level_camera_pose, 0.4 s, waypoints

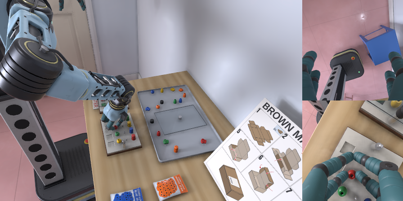R -146 622 591, -25 94 23, 68 0 74, 0, tips 19 -5 131, 19 8 131, -19 12 131, -19 -15 131. L -464 413 1332, 0 100 0, 100 0 7, 112, tips 19 66 131, 19 -66 131, -19 -66 131, -19 66 131. Base. Camera 660, 1 65 76, 100 -1 0
R464655398475594523568500574000t500500500i500500500m500500500r500500500 L384603583500600500600500507112t500500500i500500500m500500500r500500500 B500500500

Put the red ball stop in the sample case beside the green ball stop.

R464656398475594523568500574023t500486501i500511501m500507500r500497500
